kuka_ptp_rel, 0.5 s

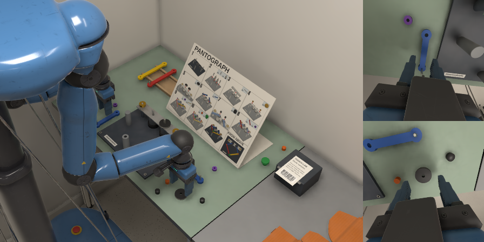R joints 19 -16 108 0 -92 -19, 319 -296 836, 0 0 -100, 0 -100 0, 62. L joints -8 -14 107 0 -94 5, 346 179 843, 0 0 -100, -5 -100 0, 34. Torso joints 780. Base. Camera -340 -1011 2146, 47 51 -72, 74 -67 0

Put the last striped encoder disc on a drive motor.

R: PTP_REL {A1 0.08, A2 0.70, A3 -7.60, A4 -0.01, A5 6.91, A6 -0.08}
